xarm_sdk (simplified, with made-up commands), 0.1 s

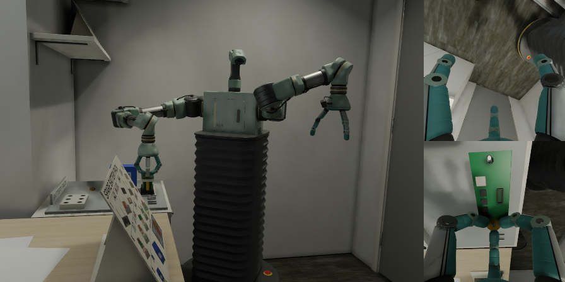R 406 -266 101, 0 0 -100, -1 100 0, 19, tips 0 -19 131, 15 9 131, -15 8 131. L 330 501 333, 0 0 -100, 0 -100 0, 142, tips 0 82 147, 71 -41 147, -71 -41 147. Base. Camera 1740 537 470, -93 -35 -13, -36 93 3
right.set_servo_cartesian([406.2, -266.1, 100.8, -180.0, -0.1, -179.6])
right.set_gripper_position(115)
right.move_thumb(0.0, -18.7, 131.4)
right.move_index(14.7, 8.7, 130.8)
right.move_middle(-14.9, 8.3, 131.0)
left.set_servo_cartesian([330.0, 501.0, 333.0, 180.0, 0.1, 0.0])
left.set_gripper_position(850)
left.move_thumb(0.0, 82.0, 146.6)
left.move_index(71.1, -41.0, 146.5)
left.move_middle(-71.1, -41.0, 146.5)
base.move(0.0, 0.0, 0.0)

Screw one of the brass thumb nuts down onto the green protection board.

right.set_servo_cartesian([407.2, -266.2, 99.5, -179.9, -0.1, -219.1])
right.set_gripper_position(25)
right.move_thumb(0.0, -15.8, 130.5)
right.move_index(11.7, 7.7, 129.7)
right.move_middle(-12.0, 5.3, 130.0)
left.set_servo_cartesian([330.1, 500.9, 333.5, 180.1, 0.1, 0.0])
base.move(0.2, 0.1, 0.0)
